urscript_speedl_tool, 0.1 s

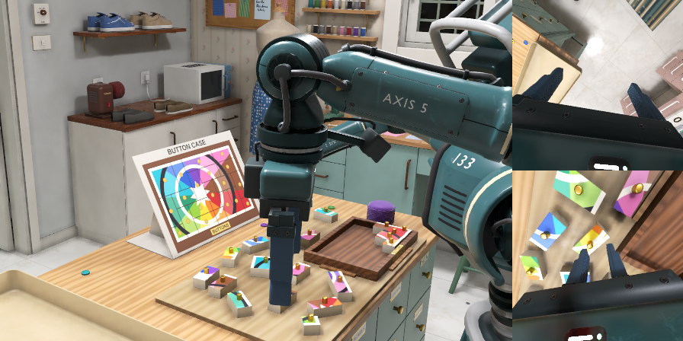R 104 625 1475, 1 100 0, 99 -1 14, 30. L 38 279 564, 0 100 0, -14 0 -99, 110. Base. Camera 1569, 1 30 96, 100 -2 0

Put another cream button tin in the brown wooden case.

speedl(in_tool([0.004, -0.033, 0.028, -0.01, 0.02, -0.03]), a=5) # right
rq_move(185) # right
speedl(in_tool([0.000, 0.000, 0.000, 0.00, 0.00, 0.00]), a=5) # left
rq_move(0) # left
set_base([0.000, 0.000, 0.00])
